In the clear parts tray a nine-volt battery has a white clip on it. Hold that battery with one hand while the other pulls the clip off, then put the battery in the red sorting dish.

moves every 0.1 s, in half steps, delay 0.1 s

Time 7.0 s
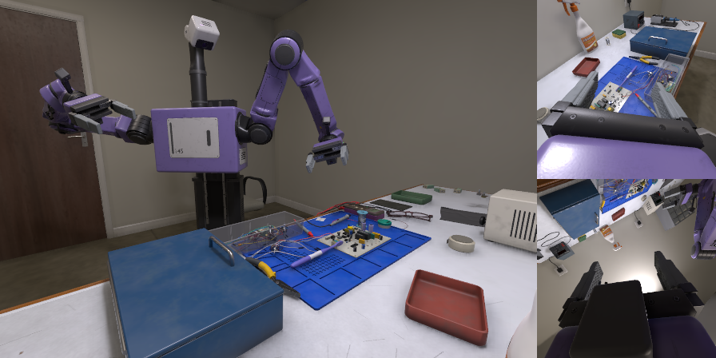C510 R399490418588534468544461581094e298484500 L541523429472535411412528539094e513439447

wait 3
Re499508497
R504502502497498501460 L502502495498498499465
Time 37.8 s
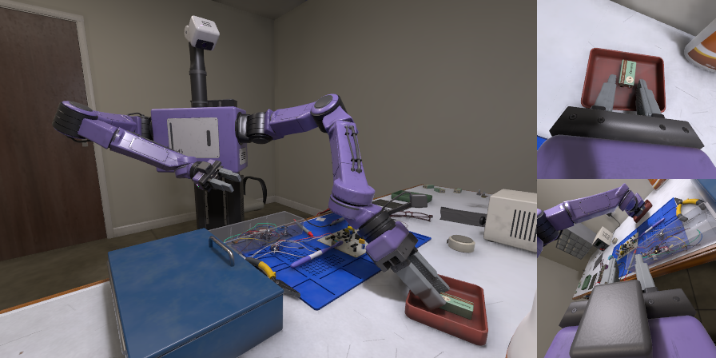C510 R474536431584515447450561438032e358488435 L571568342556567451434500425036e545485439

L499500502
L495488506
L491474511
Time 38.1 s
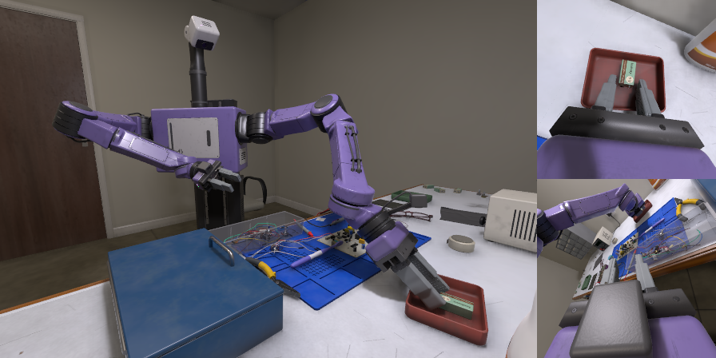C510 R474536431584515447450561438032e358488435 L571568342556567451434500425036e545485439

L484458515
L478444519
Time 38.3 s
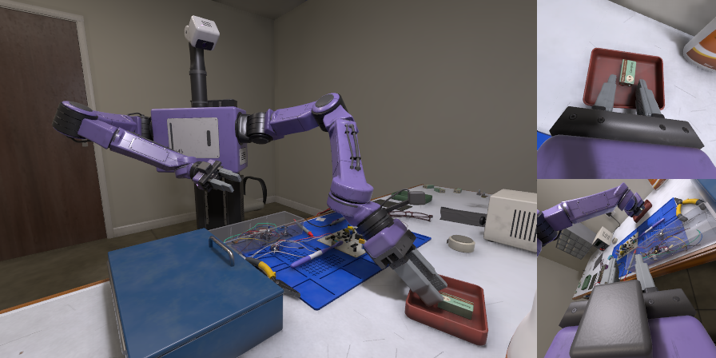C510 R474536430584515447450561438032e358488435 L570567343556567451434500425036e546485440

L469430525
L464418532
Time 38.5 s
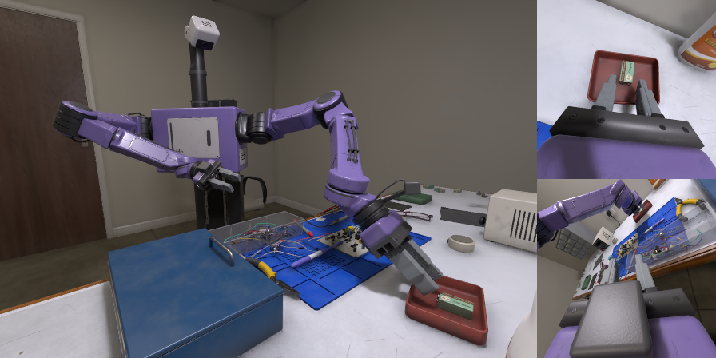C510 R474536431584515447450561438032e358488435 L568561344556567451434500425036e547482442

L460410534
L463412534
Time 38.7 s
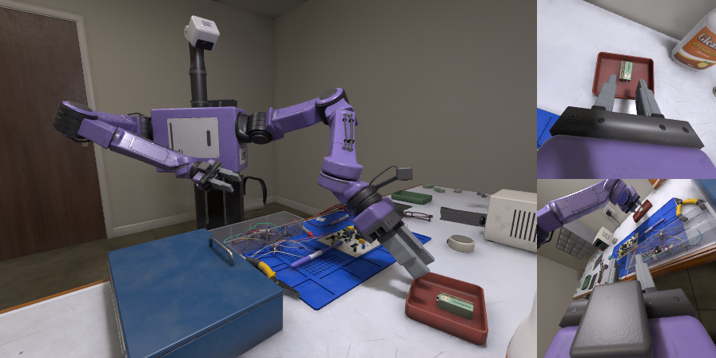C510 R474536430584515447450561438032e358488435 L565555347556567451434500425036e549480446

L470426528
L477444520
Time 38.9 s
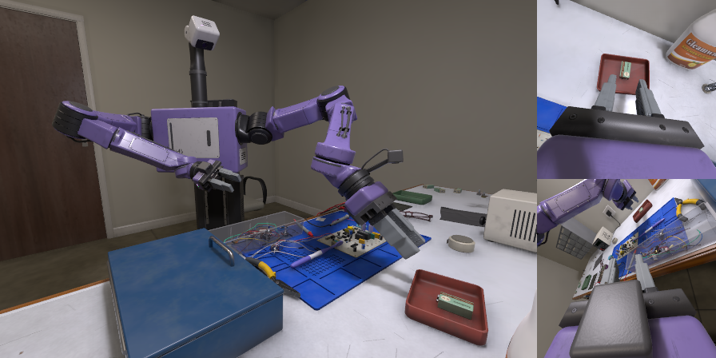C510 R474536431584515448450561438032e358488435 L562548350556567451434500425036e551477450

L488468512
L493484506
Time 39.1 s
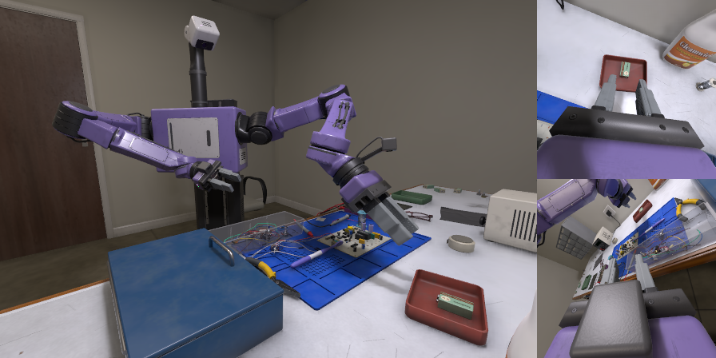C510 R474536431584515447450561438032e358488435 L561544351556567451434500425036e553476453

hold
hold
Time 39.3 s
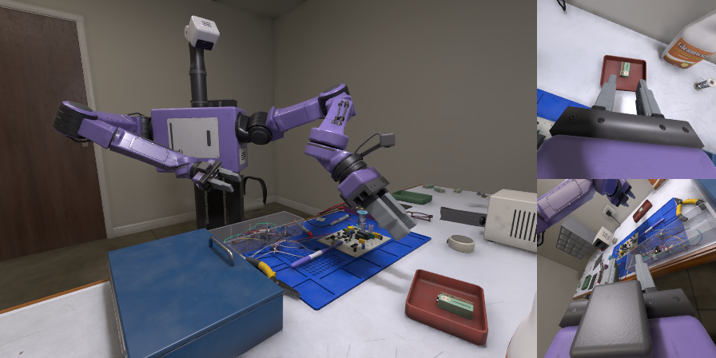C510 R474536431584515447450561438032e358488435 L560542352556567451434500425036e553475453

hold
hold
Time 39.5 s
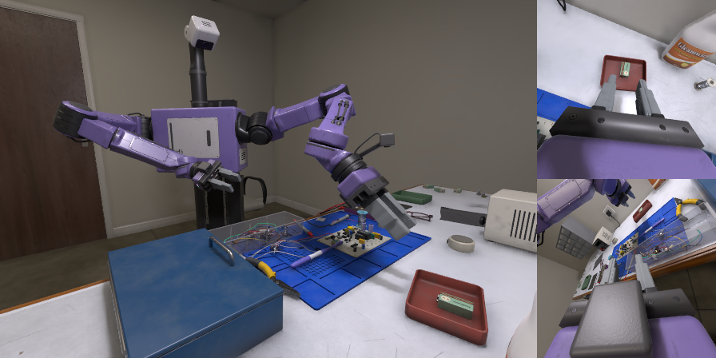C510 R474536431584515447450561438032e358488435 L560542352556567451434500425036e553475453

hold
hold
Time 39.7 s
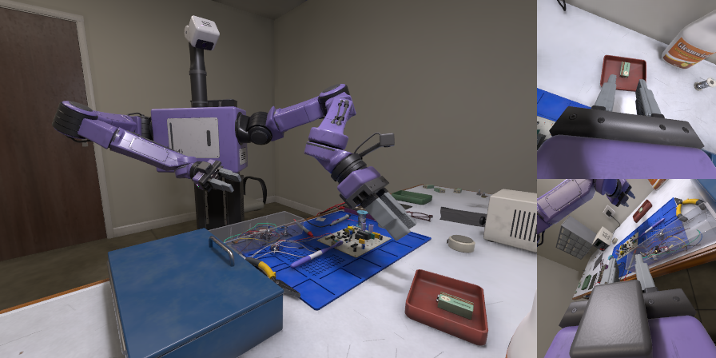C510 R474536431584515447450561438032e358488435 L560542352556567451434500425036e553475453

hold
hold
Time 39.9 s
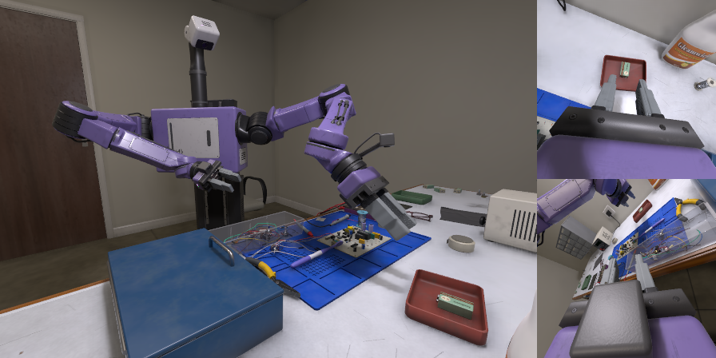C510 R474536431584515447450561438032e358488435 L560542352556567451434500425036e553475453

hold
hold
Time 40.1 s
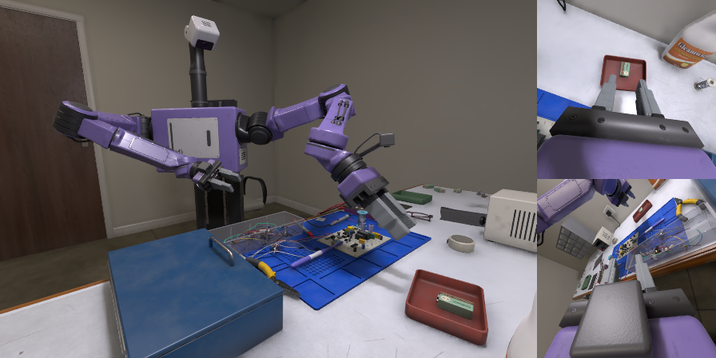C510 R474536431584515447450561438032e358488435 L560542352556567451434500425036e553475453

done
